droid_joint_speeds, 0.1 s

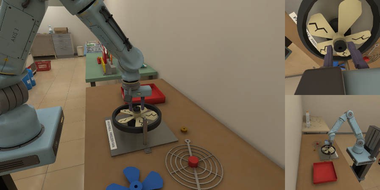R joints 37 34 39 119 -46 45 -69, 491 -55 109, 0 0 -100, 99 -15 0, 37. Torso joints 522. Base. Camera 356 -621 429, 28 87 -41, 95 -31 -2

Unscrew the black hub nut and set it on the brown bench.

[-0.45, -0.11, -0.51, -0.07, 0.52, -0.12, 1.81, 0.49, 0.000, 0.000, 0.000, 0.00]
